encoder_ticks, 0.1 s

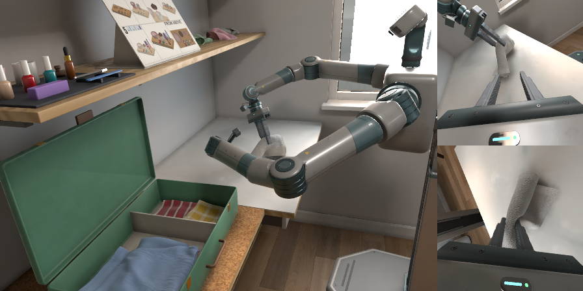R joints 95 13 -112 66 -50 81 -21, 630 -29 105, -40 19 -89, 81 -38 -45, 25. L joints 58 53 -59 84 127 -70 86, 635 220 135, -2 -87 -50, -94 18 -28, 55. Torso joints 685. Base. Camera 38 1424 738, 48 -79 -38, -87 -49 -7
3134,2197,773,2795,1475,2974,1807,25,2704,2646,1381,3009,3496,1255,3027,55,685,0,0,2048

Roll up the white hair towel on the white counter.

3119,2215,785,2804,1511,2962,1849,24,2699,2646,1393,3021,3487,1254,2975,58,685,0,0,2048
